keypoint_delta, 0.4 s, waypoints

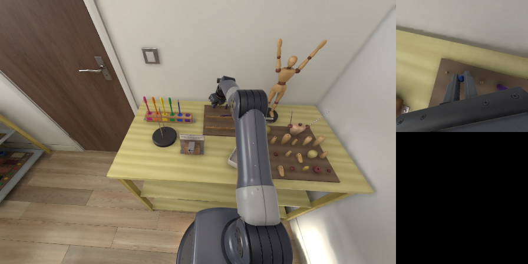R 107 622 755, -18 91 38, 90 0 45, 12. Base. Head 4 50. Camera 662, 0 77 64, 100 0 0

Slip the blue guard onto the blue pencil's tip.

R491447496503501500495501497 B500500500 E500499
